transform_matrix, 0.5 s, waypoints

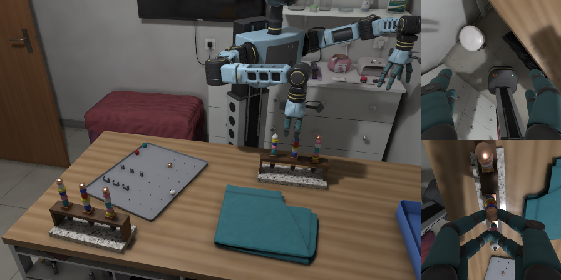R 518 -315 1041, 0 0 -100, 64 -77 0, 10, tips 18 -11 130, 19 15 131, -19 5 128, -19 -4 128. L 562 185 1139, 0 0 -100, 0 -100 0, 112, tips 19 66 131, 19 -66 131, -19 -66 131, -19 66 131. Base. Camera 1245 -1132 1657, -72 47 -52, 55 84 0
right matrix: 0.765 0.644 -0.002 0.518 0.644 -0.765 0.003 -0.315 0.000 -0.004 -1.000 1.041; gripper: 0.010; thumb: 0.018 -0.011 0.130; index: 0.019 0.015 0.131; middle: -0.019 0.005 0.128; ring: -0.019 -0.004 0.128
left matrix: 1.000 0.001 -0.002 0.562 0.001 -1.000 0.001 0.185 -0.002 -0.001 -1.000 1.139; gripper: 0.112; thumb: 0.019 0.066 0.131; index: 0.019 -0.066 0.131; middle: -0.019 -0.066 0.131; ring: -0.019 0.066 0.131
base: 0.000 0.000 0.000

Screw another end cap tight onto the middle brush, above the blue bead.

right matrix: 0.827 0.562 -0.003 0.517 0.562 -0.827 0.004 -0.314 -0.001 -0.005 -1.000 1.041; gripper: 0.000; thumb: 0.018 0.015 0.115; index: 0.019 -0.025 0.104; middle: -0.019 -0.026 0.104; ring: -0.019 0.027 0.103
left matrix: 1.000 0.001 0.000 0.562 0.001 -1.000 0.001 0.185 0.000 -0.001 -1.000 1.140
